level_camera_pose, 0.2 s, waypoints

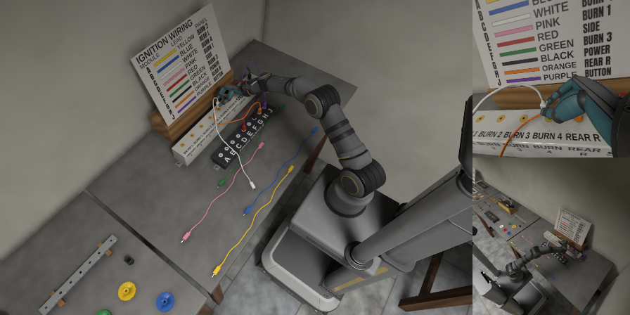R -66 900 824, -64 58 -51, -63 0 78, 1, tips 13 29 104, 13 48 105, 6 37 53. Base. Camera 1873, 1 85 52, 100 -1 0
R483725456436558449437500578001t500500500i500500500m500500500 B500500500

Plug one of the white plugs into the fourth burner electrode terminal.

R483728456438561451437500578000t503522491i505477489
